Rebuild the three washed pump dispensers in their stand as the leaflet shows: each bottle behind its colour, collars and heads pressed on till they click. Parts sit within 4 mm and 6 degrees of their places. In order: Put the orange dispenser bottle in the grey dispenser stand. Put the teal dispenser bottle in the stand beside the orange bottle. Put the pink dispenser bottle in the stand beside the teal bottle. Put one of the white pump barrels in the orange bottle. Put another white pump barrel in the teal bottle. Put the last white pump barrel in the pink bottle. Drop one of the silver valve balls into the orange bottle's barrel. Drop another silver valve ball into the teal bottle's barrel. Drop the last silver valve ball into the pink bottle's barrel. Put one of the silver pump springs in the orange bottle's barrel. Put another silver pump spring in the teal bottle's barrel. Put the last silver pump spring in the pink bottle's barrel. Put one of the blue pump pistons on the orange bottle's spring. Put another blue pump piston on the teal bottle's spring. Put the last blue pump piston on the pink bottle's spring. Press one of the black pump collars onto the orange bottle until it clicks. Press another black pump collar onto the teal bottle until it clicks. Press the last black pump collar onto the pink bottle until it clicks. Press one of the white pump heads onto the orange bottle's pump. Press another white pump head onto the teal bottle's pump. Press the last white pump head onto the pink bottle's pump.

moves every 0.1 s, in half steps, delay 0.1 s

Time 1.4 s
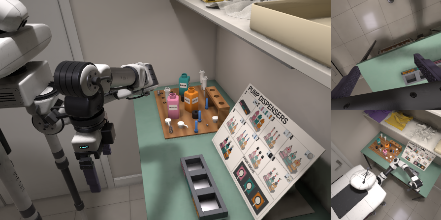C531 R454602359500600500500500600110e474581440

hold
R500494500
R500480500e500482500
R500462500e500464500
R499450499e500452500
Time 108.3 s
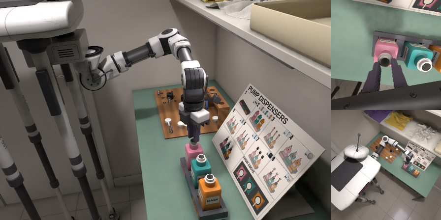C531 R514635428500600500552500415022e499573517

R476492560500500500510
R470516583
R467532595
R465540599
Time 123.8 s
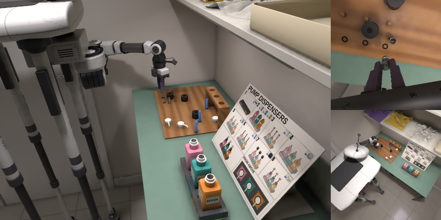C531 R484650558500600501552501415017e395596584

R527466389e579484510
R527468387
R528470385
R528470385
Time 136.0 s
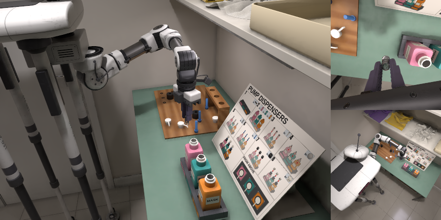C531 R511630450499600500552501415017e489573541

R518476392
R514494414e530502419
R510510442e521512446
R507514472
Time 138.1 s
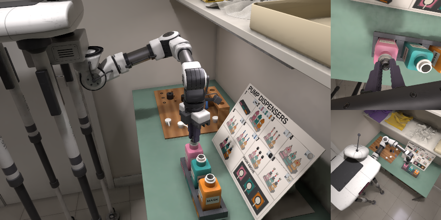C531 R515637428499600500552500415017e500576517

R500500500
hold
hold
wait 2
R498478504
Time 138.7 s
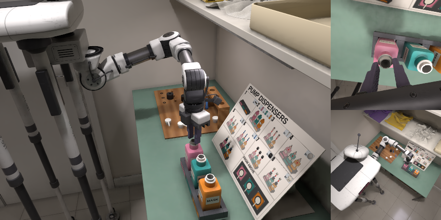C531 R515637428500600500552500415028e500576517

R499462514
R501468543
R506494573
R512516597
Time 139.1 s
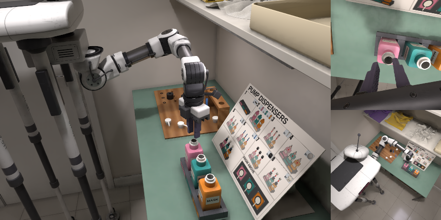C531 R514632431500600500552500415028e498574521

R516530607
R516536613e458526594
R516538613e453530594
R516538613
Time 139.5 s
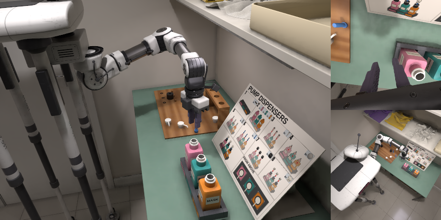C531 R518637452500600500552500415028e491577539

R516536613
R514538611
R515540606
R510542580
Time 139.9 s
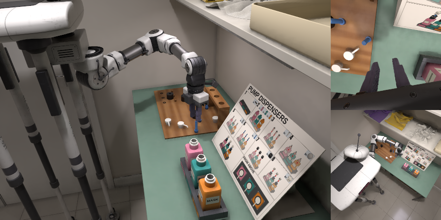C531 R521646478500600500552500415028e477583559

R507538550
R503526521
hold
hold
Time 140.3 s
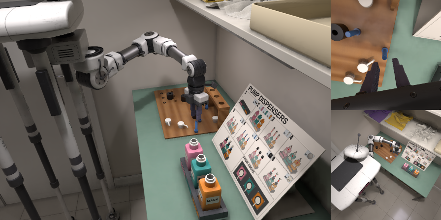C531 R523652487499600500552500415028e474586563

R500500500
R500502500
R503512503
R503522506
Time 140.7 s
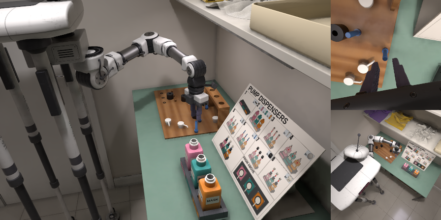C531 R523653487500600500552500415028e474586563

R503526506
R501526501
R500524500
R500524500
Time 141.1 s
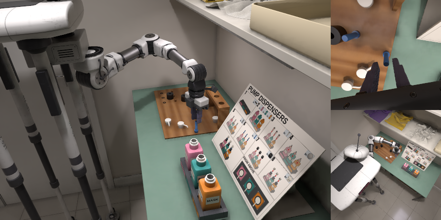C531 R523658488499600500552500415028e474588563

R500524500
R500524500
R500516500
hold
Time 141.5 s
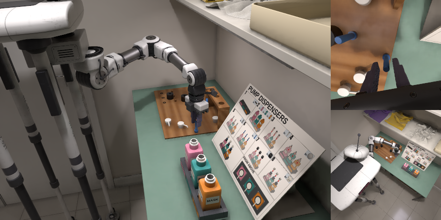C531 R523663488499600500553500415028e474590563

hold
R500500500500500500479
hold
hold
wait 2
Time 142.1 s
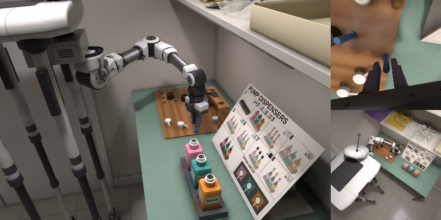C531 R523663488499600500553500415015e474591563

hold
hold
hold
R503476494500500500504
R508454485e509484489
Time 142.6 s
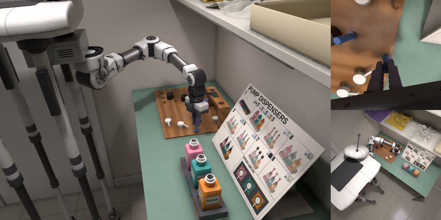C531 R523663488499600500553500415011e474591563

R519444458e528482472
R532452434
R543458413
R546464402
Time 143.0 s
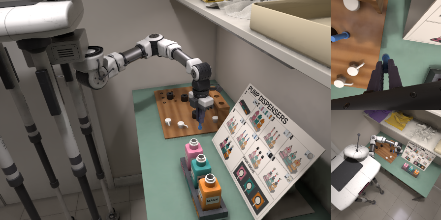C531 R528652478499600500553501415011e480587557

R539464394
R531464391
R521464389
R511462387
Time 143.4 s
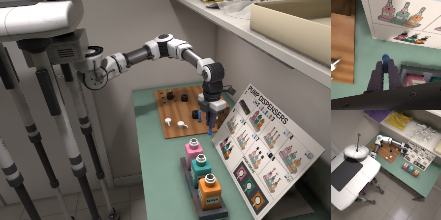C531 R535645456499600500553501415011e492584539

R500462387
R492462386
R484464387
R480464389
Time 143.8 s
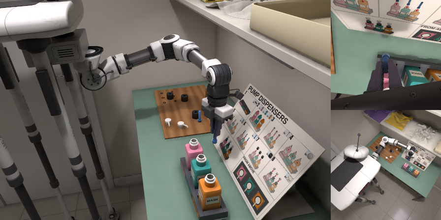C531 R534637433499600500552501415011e500580520

R477462391
R473462390
R471464391
R471464391
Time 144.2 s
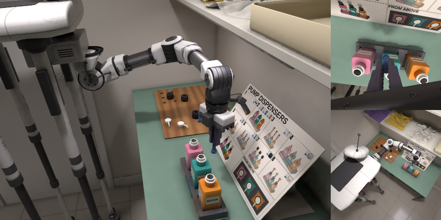C531 R529629411499600500552501415011e502576500

R471464391e490494396
R473468395
R479488417
R486506443
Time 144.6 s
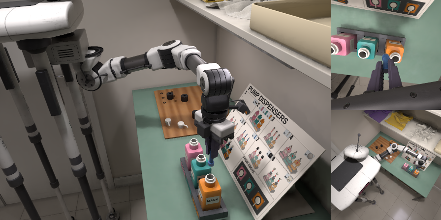C531 R523623389499600500552501415011e500575479

R493512471
hold
hold
hold
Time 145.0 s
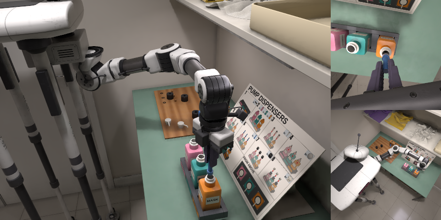C531 R522624384499600500552500415011e499576471

R501512501501500499500
R501522501
R501524501
R500518500
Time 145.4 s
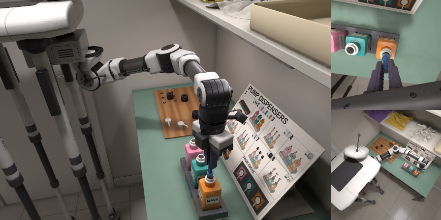C531 R522627384500600501552501415011e499576471

R500510500
hold
hold
R500514500
R500526500
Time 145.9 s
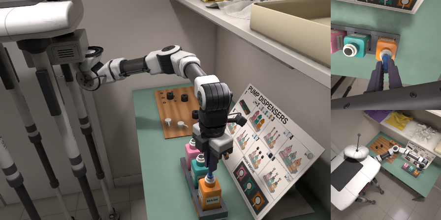C531 R522629384500600500552500415011e499577472

R500530500
R500522500
R500512500
hold
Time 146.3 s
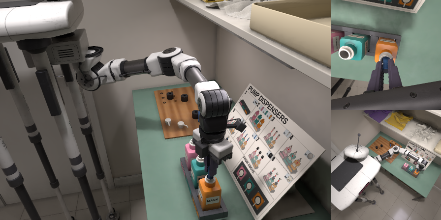C531 R522634384500600500552501415011e500580472

hold
R500502500499500499511
hold
R501502501500500500500
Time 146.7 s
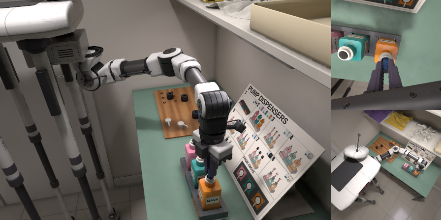C531 R522634384500600500552500415011e500580472

hold
hold
R499498499
R499486499
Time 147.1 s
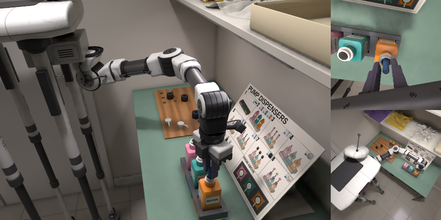C531 R522635384500600500552500415022e500580472

R500466500
R501452510
R503454527
R503470554500500500506
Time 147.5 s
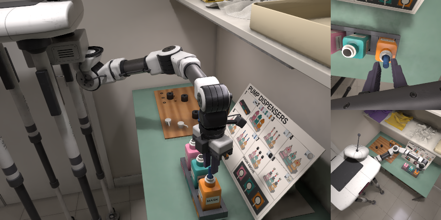C531 R522629385500600500552500415022e499577472

R504492585
R506512605
R506520614
R506522614
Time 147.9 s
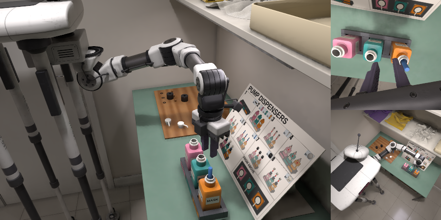C531 R523626400501600500552500415028e501574488

R505524616e496512612
R505524616e489516613
R505524616
R506522614
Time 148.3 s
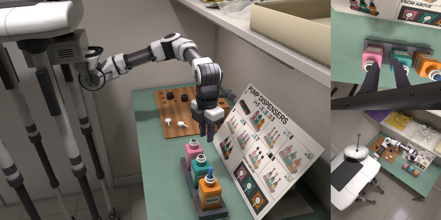C531 R525632426501600500552499415028e500577517

R506524614
R504524615
R505524616
R507522615
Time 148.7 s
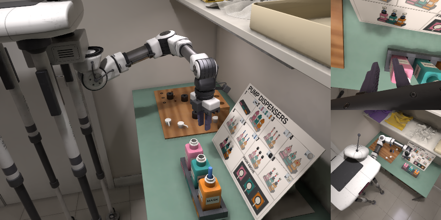C531 R526636447501600500552500415028e495578532

R507524615
R504524615e446520581
R504524615e441524581
R506522614
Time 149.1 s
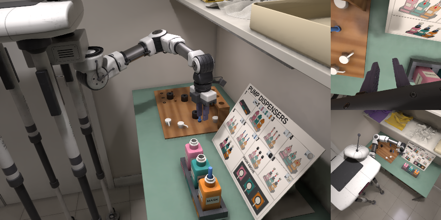C531 R527641470501600500553500415028e484581551

R507522615
R507524615
R506526614
R504530596
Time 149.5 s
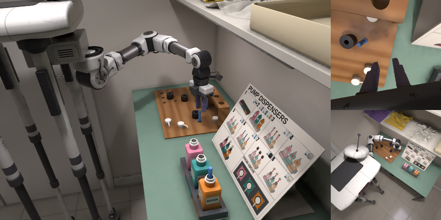C531 R529645494500600500552500415028e472585565

R504534567500500500500
R502530536
R501518516
hold
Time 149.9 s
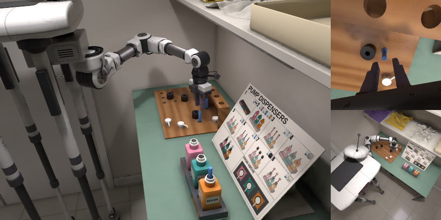C531 R530652508500600500552500415028e463589571

hold
hold
R500510497
R500522500
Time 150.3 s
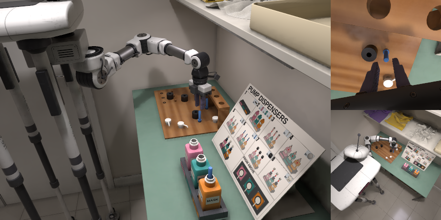C531 R530652509500600500552500415028e463589571

R500528500
R500526500
R500524500
R500526500
